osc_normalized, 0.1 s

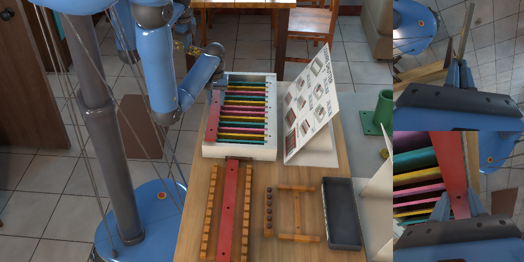R 334 -31 84, 0 -1 -100, -88 48 0, 40. L 352 331 145, 6 2 -100, 84 54 6, 7. Base. Camera -171 -1277 1118, 24 71 -66, 93 -36 -6

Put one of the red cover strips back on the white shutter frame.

[0.002, 0.003, -0.003, 0.000, 0.000, 0.000, 1.00, 0.000, 0.000, 0.000, 0.000, 0.000, 0.000, 1.00, 0.000, 0.000, 0.000]
